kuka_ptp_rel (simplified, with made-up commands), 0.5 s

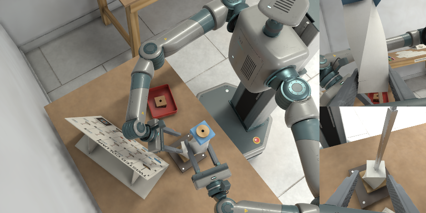R joints 86 -7 -86 55 -54 97 -95, 520 188 141, -64 23 -74, 35 94 0, 64. L joints 84 77 -86 108 -1 63 -92, 492 256 328, -5 -100 0, -100 5 0, 56. Torso joints 602. Base. Camera 749 525 1369, -17 -39 -91, -92 40 0

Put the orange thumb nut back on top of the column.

R: PTP_REL {A1 -1.11, A2 12.78, A3 -4.61, A4 19.82, A5 -7.93, A6 -10.02, A7 6.97}
L: PTP_REL {A1 -2.25, A2 -2.25, A3 0.48, A4 5.61, A5 -0.50, A6 -7.85, A7 -1.36}
L: GRIP(49.8)
SET_torso({t1 4.0})
